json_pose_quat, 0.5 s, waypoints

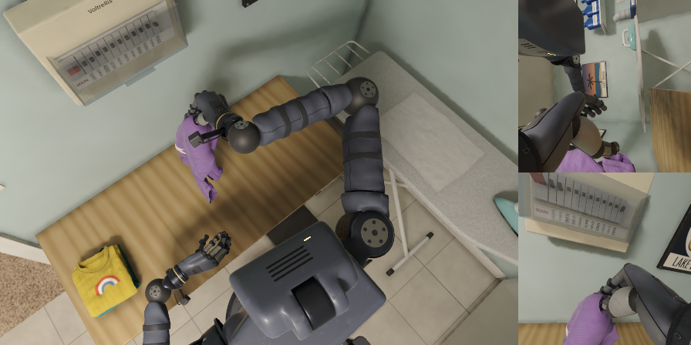R 573 -99 473, 49 28 -83, 85 -35 39, 0, tips 15 37 125, 21 51 126, 3 46 124, -13 47 122, -28 49 110. L 335 36 190, 52 -80 -30, 65 60 -46, 65, tips 15 -7 124, 21 -87 125, 4 -87 125, -13 -87 122, -28 -89 109. Base. Camera 81 70 1266, 30 -24 -92, -62 -78 0
{"right": {"position": [0.573, -0.099, 0.473], "rotation": [0.036, 0.768, 0.569, 0.291], "gripper": 0.000, "thumb": [0.015, 0.037, 0.125], "index": [0.021, 0.051, 0.126], "middle": [0.003, 0.046, 0.124], "ring": [-0.013, 0.047, 0.122], "little": [-0.028, 0.049, 0.110]}, "left": {"position": [0.335, 0.036, 0.190], "rotation": [0.435, 0.195, 0.783, -0.401], "gripper": 0.065, "thumb": [0.015, -0.007, 0.124], "index": [0.021, -0.087, 0.125], "middle": [0.004, -0.087, 0.125], "ring": [-0.013, -0.087, 0.122], "little": [-0.028, -0.089, 0.109]}, "base": [0.000, 0.000, 0.000]}

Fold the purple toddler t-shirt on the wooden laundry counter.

{"right": {"thumb": [0.019, 0.072, 0.107], "index": [0.019, 0.029, 0.116], "middle": [0.005, 0.039, 0.120], "little": [-0.028, 0.050, 0.110]}, "left": {"index": [0.021, -0.086, 0.125]}}
